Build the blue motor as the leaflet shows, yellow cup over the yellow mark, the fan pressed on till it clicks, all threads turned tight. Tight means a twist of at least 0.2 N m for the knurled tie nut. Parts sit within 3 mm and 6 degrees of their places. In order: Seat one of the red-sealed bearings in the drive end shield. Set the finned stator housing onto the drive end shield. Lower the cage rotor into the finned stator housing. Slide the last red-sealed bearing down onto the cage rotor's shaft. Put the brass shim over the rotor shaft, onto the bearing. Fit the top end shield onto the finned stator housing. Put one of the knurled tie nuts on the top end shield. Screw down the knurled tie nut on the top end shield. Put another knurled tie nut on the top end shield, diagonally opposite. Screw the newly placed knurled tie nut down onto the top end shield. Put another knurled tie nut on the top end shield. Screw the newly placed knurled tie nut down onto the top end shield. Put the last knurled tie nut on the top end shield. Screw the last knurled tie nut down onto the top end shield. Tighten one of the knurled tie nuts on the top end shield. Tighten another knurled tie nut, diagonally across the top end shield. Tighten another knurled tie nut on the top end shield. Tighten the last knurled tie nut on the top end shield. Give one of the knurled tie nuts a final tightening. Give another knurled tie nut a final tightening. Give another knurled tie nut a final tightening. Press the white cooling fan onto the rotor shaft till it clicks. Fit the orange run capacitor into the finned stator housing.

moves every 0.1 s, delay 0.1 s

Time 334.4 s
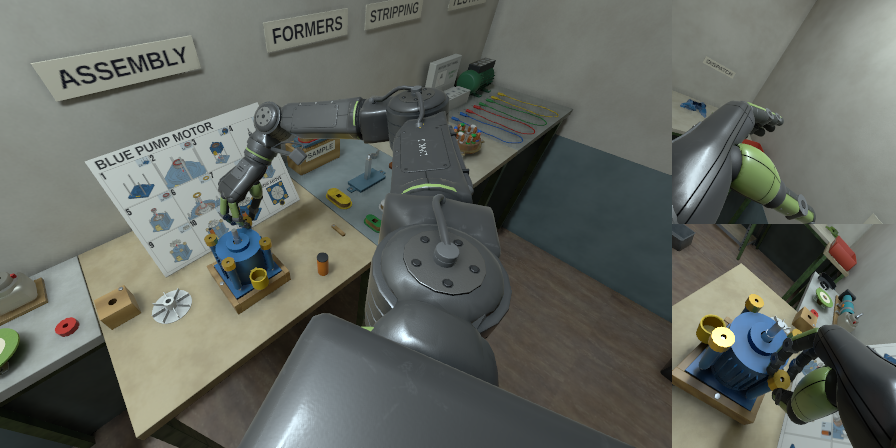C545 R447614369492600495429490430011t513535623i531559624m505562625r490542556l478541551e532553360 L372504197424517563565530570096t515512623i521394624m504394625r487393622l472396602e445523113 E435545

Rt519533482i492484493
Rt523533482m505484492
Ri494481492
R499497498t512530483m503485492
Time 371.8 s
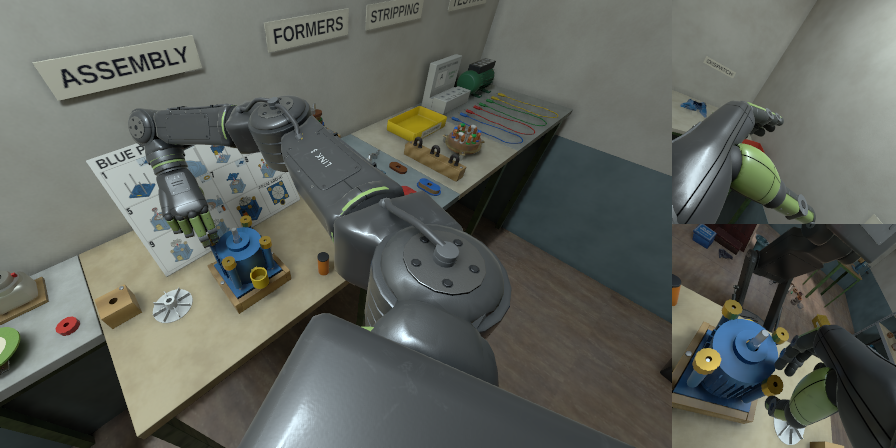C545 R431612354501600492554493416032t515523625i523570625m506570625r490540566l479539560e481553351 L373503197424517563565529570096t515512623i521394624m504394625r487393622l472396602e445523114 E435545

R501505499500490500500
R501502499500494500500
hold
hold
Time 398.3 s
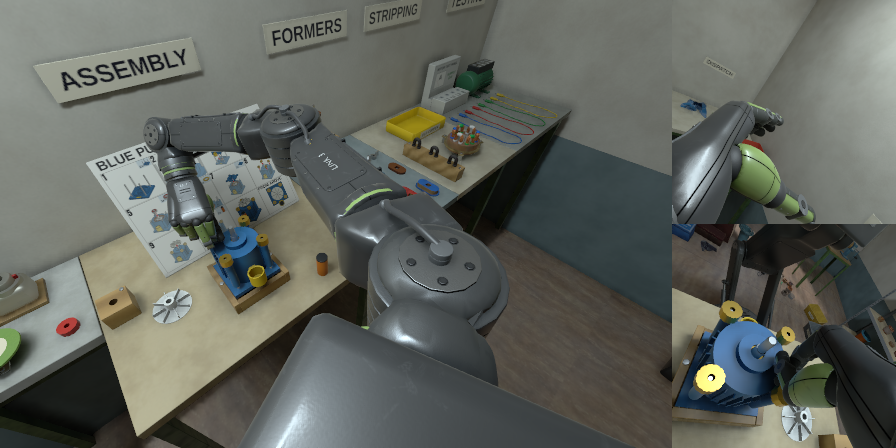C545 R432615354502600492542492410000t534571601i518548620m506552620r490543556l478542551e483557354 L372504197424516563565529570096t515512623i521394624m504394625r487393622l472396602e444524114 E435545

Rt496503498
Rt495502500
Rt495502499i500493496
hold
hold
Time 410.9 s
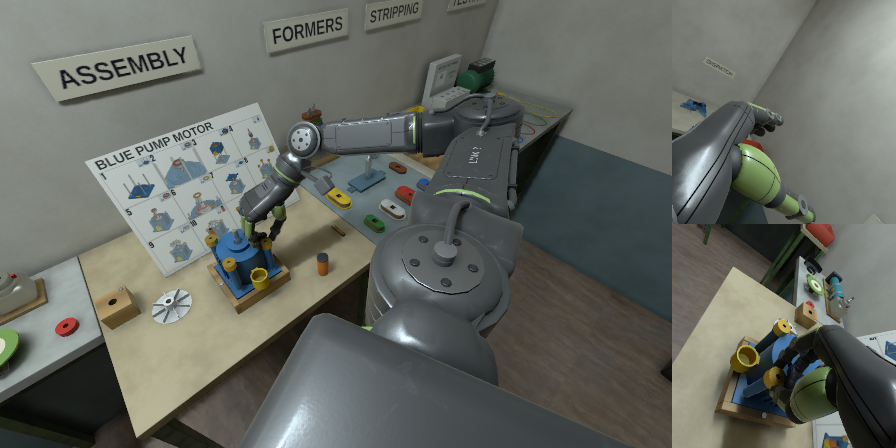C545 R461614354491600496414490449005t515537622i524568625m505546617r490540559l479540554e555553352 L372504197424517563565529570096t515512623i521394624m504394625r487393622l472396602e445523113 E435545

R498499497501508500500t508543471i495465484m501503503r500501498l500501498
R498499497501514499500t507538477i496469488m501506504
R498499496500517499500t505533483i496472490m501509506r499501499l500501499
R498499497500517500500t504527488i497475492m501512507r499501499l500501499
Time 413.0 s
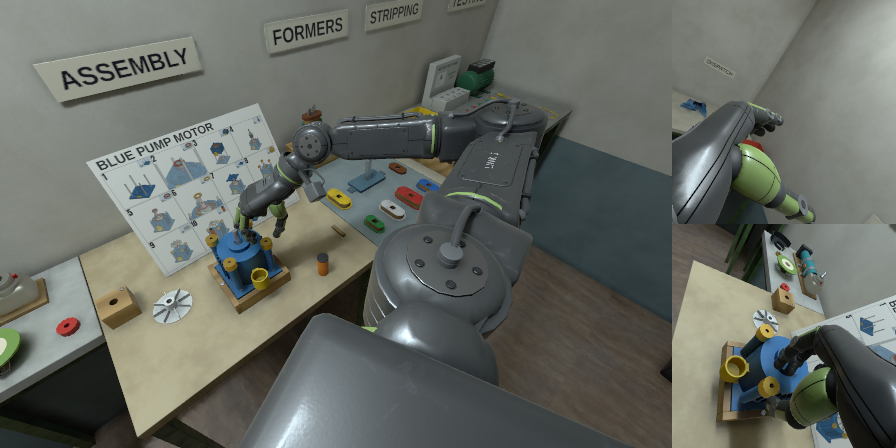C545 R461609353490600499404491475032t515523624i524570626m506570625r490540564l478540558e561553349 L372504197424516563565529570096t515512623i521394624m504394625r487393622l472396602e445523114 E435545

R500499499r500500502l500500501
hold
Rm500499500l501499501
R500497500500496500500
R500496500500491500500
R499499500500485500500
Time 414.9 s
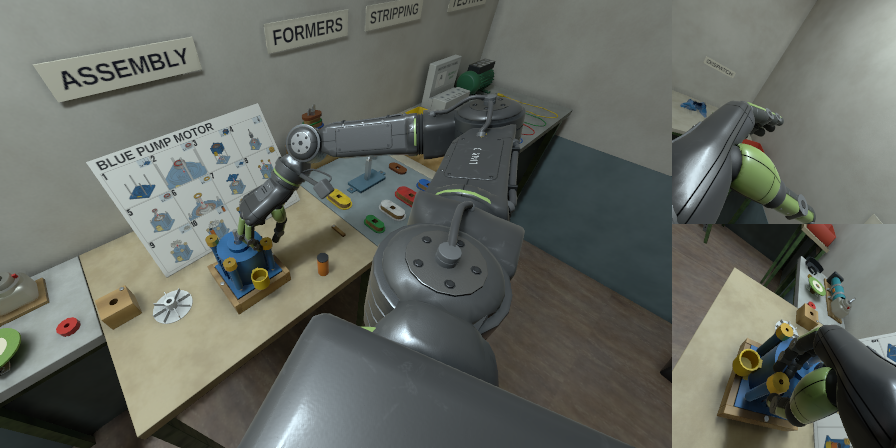C545 R461614353491600497414491450022t515528624i523565625m506565625r490540566l479539560e556553352 L372504197424516563565529570096t515512623i521394624m504394625r487393622l472396602e445523114 E435545

Rt500504500i500501500
Rt500499500m500498500
Rt502514496i499492498m500494497r500500499l500500499
Rt503528489i498484495m500487494r500500497l500500497
Rt503526491i498486496m500489495
Rt502525491i498487496m499489495r500500497
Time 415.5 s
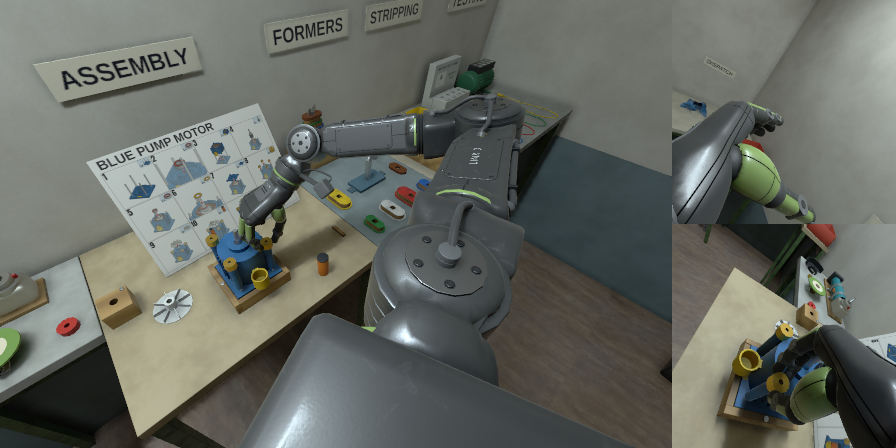C545 R461614353491600497414491450017t515531624i524563625m506562625r490540565l479539558e556553352 L372504197424517563565529570096t515512623i521394624m504394625r487393622l472396602e445523114 E435545

Rt502528488i497485494m499487493r500500497l501501497
Rt503532485i497482493m499485492
Rt503532485r500500497
Rt503533485r500500497l500500498
Ri497481493m500484493l500500498
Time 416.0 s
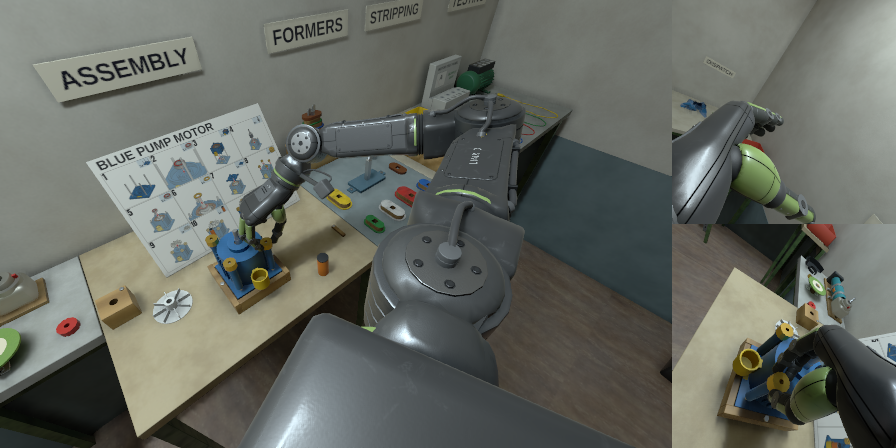C545 R461614353491600497414491450016t515532624i523563625m506562624r490540560l479540554e556553352 L372504197424516563565529570096t515512623i521394624m504394625r487393622l472396602e445523114 E435545

Rt503534484r500501497l500500498
Rt504536482i497480492m499483492l500501498
Rm498482491
Rr499501499
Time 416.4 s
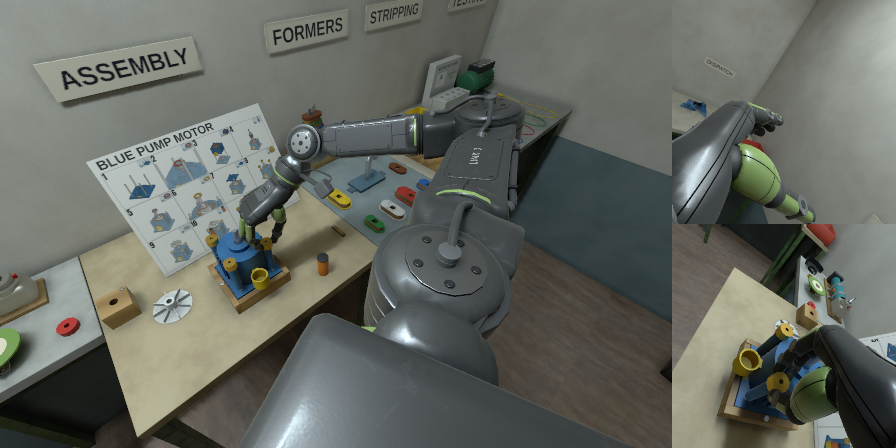C545 R461614353491600497414491450015t515532624i523563625m506562625r491541557l479540552e556553352 L372504197424516563565529570096t515512623i521394624m504394625r487393622l472396602e445523114 E435545

Ri497479491l500501499
R499499500
Rt504536482r500502499
hold
Rt508535483i500497499m502485492
Rt510535483i500509500
Rt511534483i500508499m501484492
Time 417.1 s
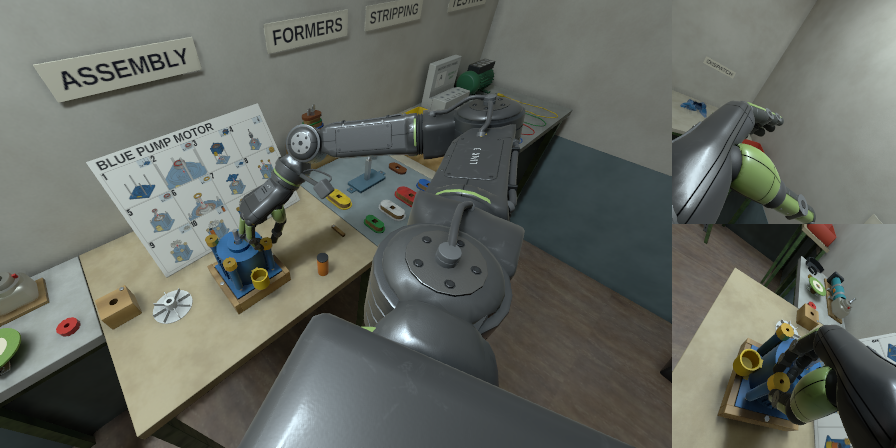C545 R461614353491600497414491450015t515532624i523563625m504561624r490543556l478542550e555553352 L372504197424516563565529570096t515512623i521394624m504394625r487393622l472396602e445523114 E435545

Ri499508499m500482491
Ri499505499
Rt502528486i499499500m500489494
hold
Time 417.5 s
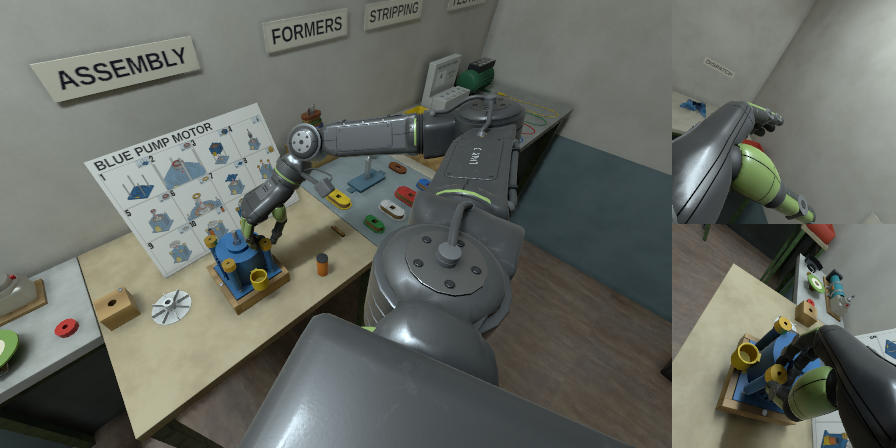C545 R461615354491600498414491450007t524540621i522575624m506550619r490543556l478542550e555553351 L372504197424517563565530570096t515512623i521394624m504394625r487393622l472396602e444524112 E435545

hold
hold
hold
Rt501525487
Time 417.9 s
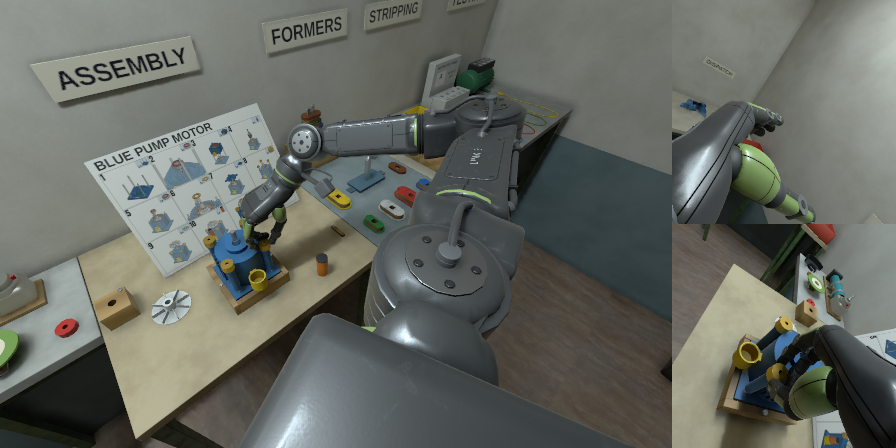C545 R462615354491600498414491450005t522540621i522575625m505546617r490543556l478542550e555553351 L372504196424516563565530570096t515512623i521394624m504394625r487393622l472396602e444524113 E435545

Rt500525487
Rm500501501
Rt500520491i500497500
R496495492t500507497i500499500m500501500
R496492492t500499500i500501500
R496488492t501498500i500504500m500504501
R497486494t501498499i500506500m500507502
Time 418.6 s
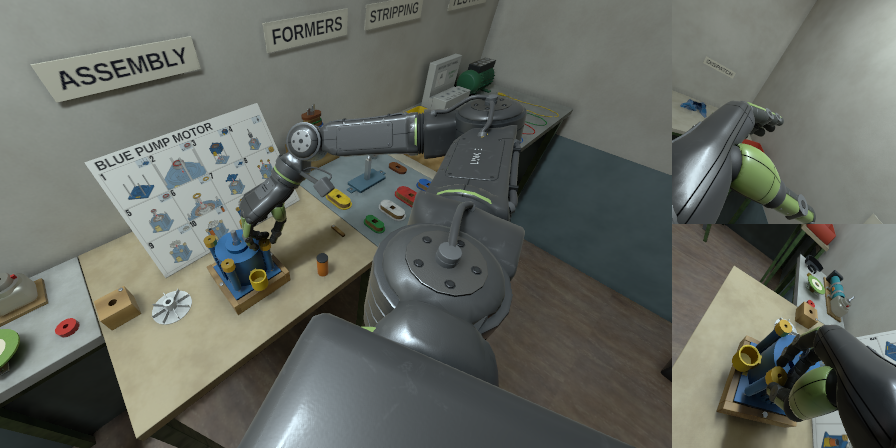C545 R461613353491600497414491450009t521536623i522575625m505546616r490543556l478542550e556553351 L372504196424517563565529570096t515512623i521394624m504394625r487393622l472396602e444524113 E435545

R498488497501500500500t498492500i501503500m500516505r500498504l501498502
R500493499t495489501i501498500m501517506l500498505
R501496500t495490502i501494500m501515506r500498507l500499504
Rt496495501i501492500m501509503r500500504l500499506
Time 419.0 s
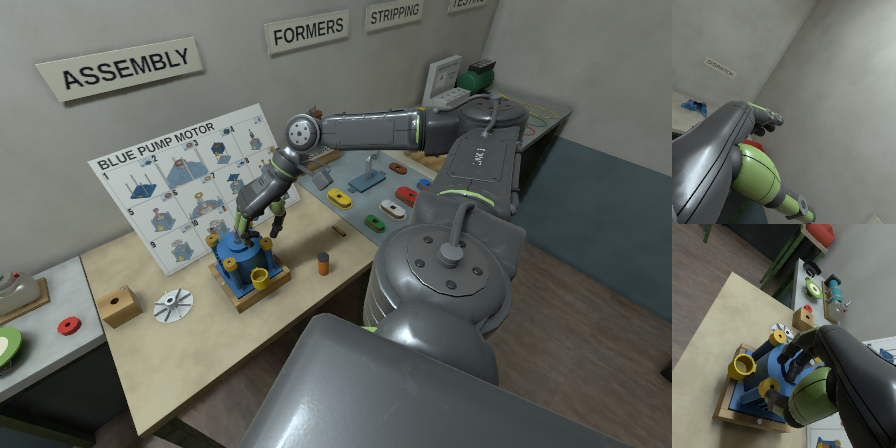C545 R461609353491600498414491449028t519527623i523578625m505563622r490541559l478540554e556553352 L372504197424516563565529570096t515512623i521394624m504394625r487393622l472396602e445523114 E435545

R500499500t498497501m501505502r500500502
Ri501496500r500500502l501499504
Rt499499500r500500502
Rt499500500
Rr500500502
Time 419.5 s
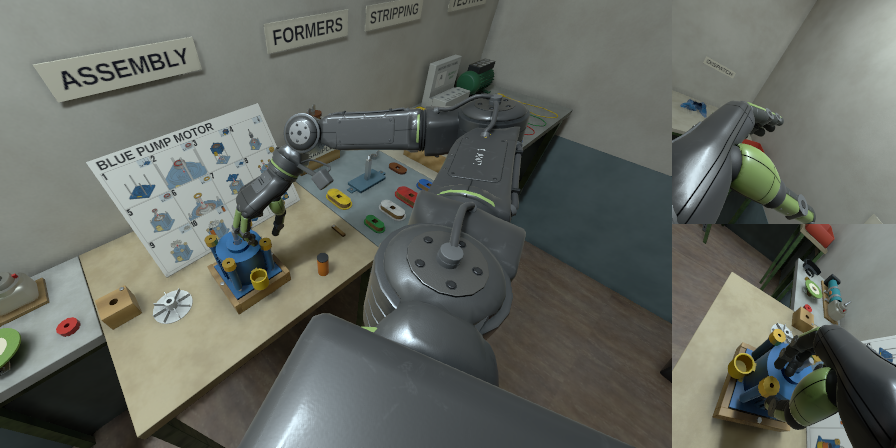C545 R461609353491600498414491450032t515523624i524570625m506570625r490541565l479539559e556553352 L372504197424517563565529570096t515512623i521394624m504394625r487393622l472396602e445523114 E435545

hold
R500500499
R500502499r500499501
R501504498
R501507498499500500500
R501510497
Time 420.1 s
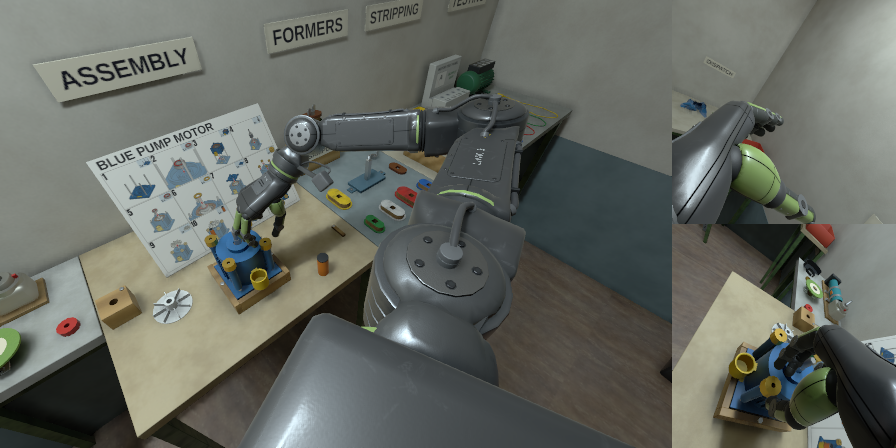C545 R461610353491600498414491449032t515523624i524570625m506570625r490540566l479539559e556553352 L372504197424516563565529570096t515512623i521394624m504394625r487393622l472396602e445523114 E435545

R501509497
R501505498
R501502499
hold
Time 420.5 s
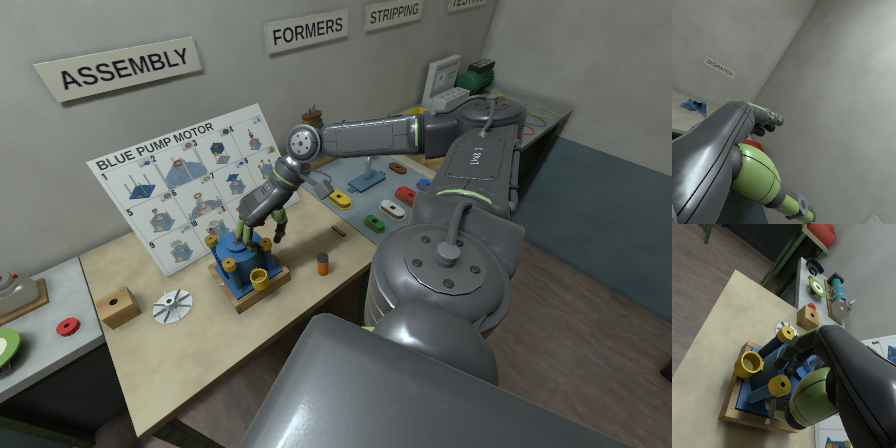C545 R461614352491600497414491450032t515523624i524570625m506570625r490540566l479539559e556553352 L372504197424516563565529570096t515512623i521394624m504394625r487393622l472396602e445523114 E435545

hold
hold
Rt501514500m497487501
Rt503527496m498480492
Rm499479490
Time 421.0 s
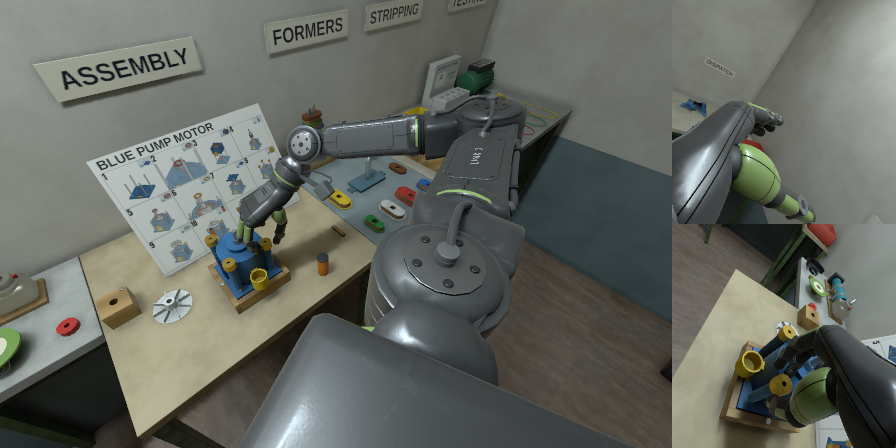C545 R462614352491600497414491450021t516531625i524570625m504564626r490540566l479539559e556553352 L372504197424516563565529570096t515512623i521394624m504394625r487393622l472396602e445523114 E435545

Rt504530491m501478488
Rt506543482m502479488
Rt505547476
Rt504548473m502479488
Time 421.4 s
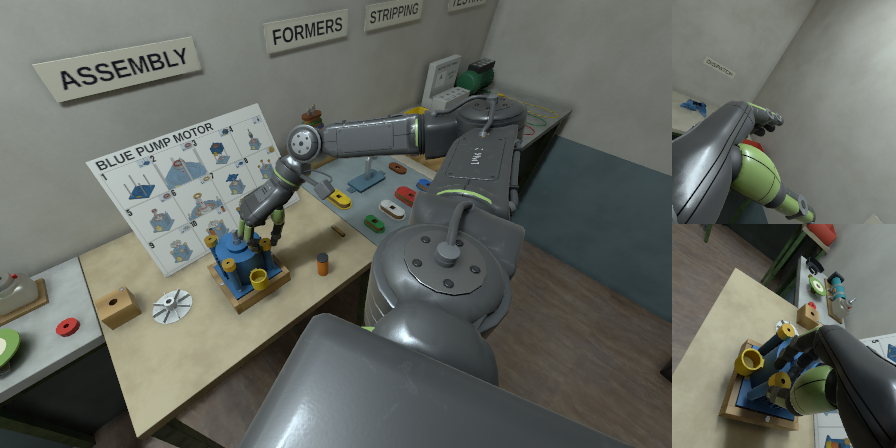C545 R461614353491600498414491450016t522537626i524570625m508566625r490540566l479539559e556553351 L372504197424517563565530570096t515512623i521394624m504394625r487393622l472396602e445523113 E435545

Rt499545473m497474485
Rm495472485
hold
hold
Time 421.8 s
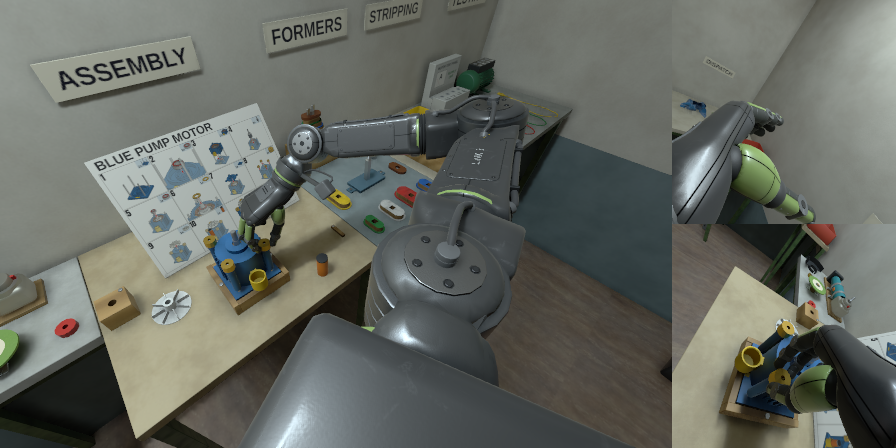C545 R462614353491600498414491450015t520539625i524571625m504566625r490540566l479539559e556553351 L372504197424516563565529570096t515512623i521394624m504394625r487393622l472396602e444524113 E435545

Rt502542474
R497499493499502500500
R497500493499515500500
R496500493499529500500
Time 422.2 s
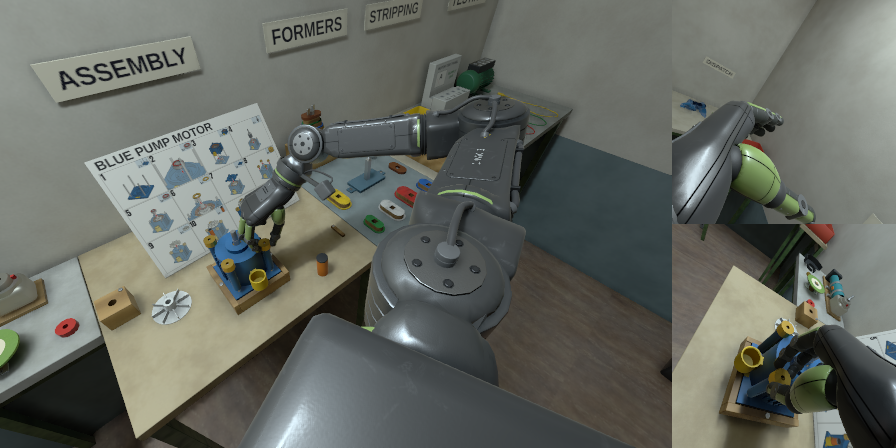C545 R462614353491600498410491458015t520538625i524571625m504566625r490540566l479539559e558553350 L372504197424516563565530570096t515512623i521394624m504394625r487393622l472396602e444524113 E435545

R495499492499534500500
R495499492499533500500e510499494
R494499494500529501500e506502496 Le500498501
R493499495500517502500
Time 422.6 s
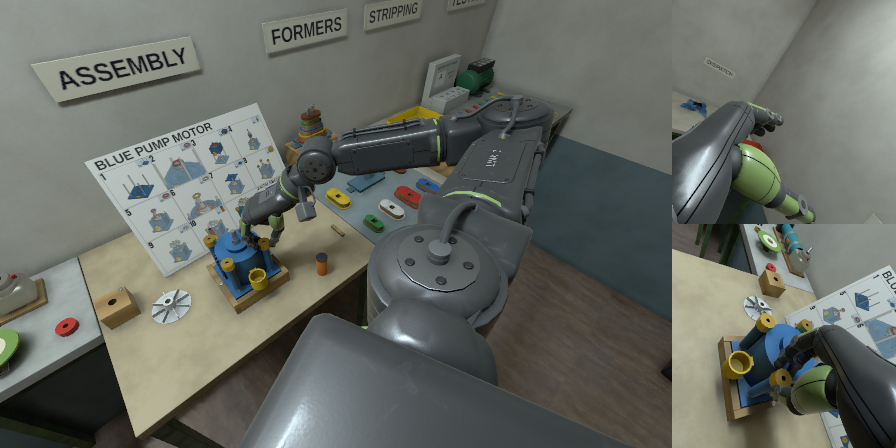C545 R462614352492600501400492499016t514537625i524570625m505568625r490540566l479539559e562552348 L372503197424516563565530570096t515512623i521394624m504394625r487393622l472396602e444524113 E435545

hold
R494499497499502501500
hold
hold
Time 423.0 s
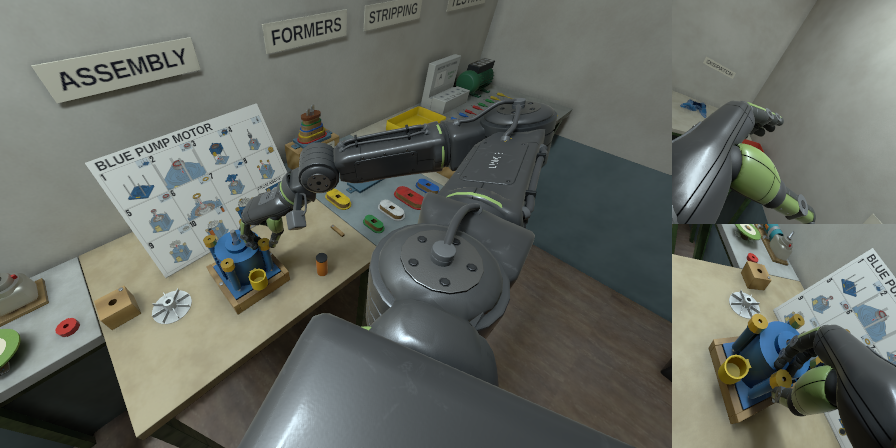C545 R461614352491600501401491510017t512537625i524570625m505568625r490540566l479539559e563553347 L372504197424516563565530570096t515512623i521394624m504394625r487393622l472396602e444524114 E435545

hold
hold
hold
hold
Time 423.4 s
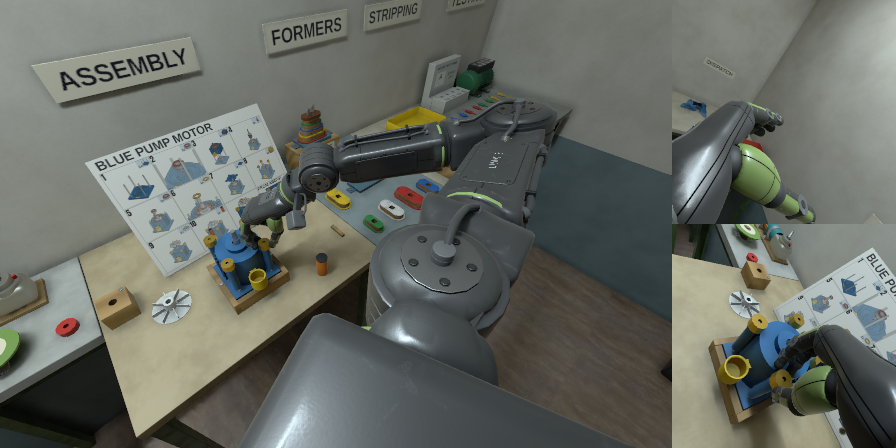C545 R461614352491600502401491510017t512537625i524570625m505568625r490540566l479539559e563553347 L372504197424516563565530570096t515512623i521394624m504394625r487393622l472396602e444524114 E435545

hold
R494499496500507500500
R494499496500515500500
R493499496500518501500
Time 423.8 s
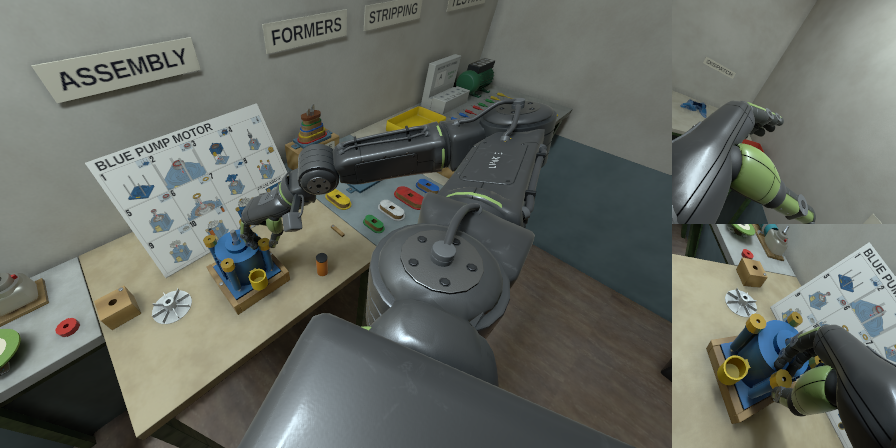C545 R461615351492600502402492517017t511537625i524570625m505568625r490540566l479539559e563553347 L372504197424516563565530570096t515512623i521394624m504394625r487393622l472396602e444524114 E435545

R493499497500517501500
R493499497500511501500
hold
hold
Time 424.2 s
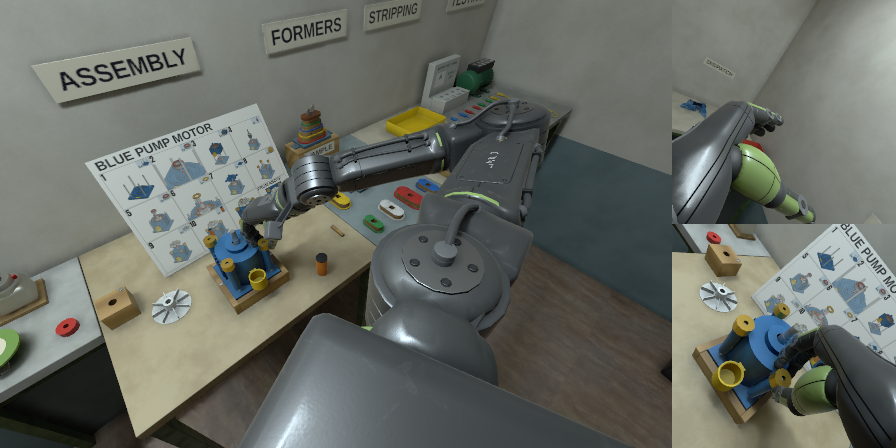C545 R461615351492600504407492536016t512537625i524570625m505567625r490540566l479539559e561553348 L372504197424516563565530570096t515512623i521394624m504394625r487393622l472396602e443524114 E435545

hold
Rt506524489i497489501m499483497
Rt506526488i497477492m500482495
Ri497477492
Ri498479493m501485495
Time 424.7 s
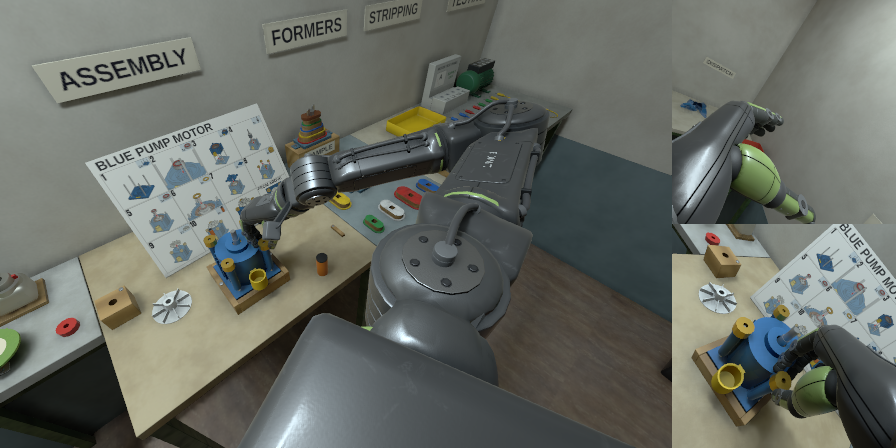C545 R461615351492600504407491536015t511533625i523563625m504564626r490540566l479539559e561553349 L372504197424516563565529570096t515512623i521394624m504394625r487393622l472396602e444524114 E435545

Ri498483495m500487496
Rt508530487i498484495
Rt508529488i498485494m501487496
hold
hold
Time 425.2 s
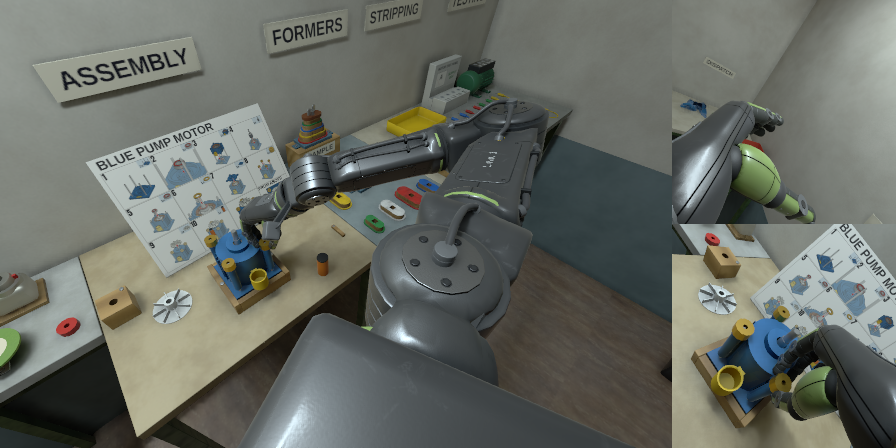C545 R461614351492600504407491536015t510532625i522562626m502563627r490540566l479539559e562553349 L372504197424516563565530570096t515512623i521394624m504394625r487393622l472396602e444524114 E435545

R497500497499507500500
R497500497499515500500
R497500497500518500500
R497499498500519501500
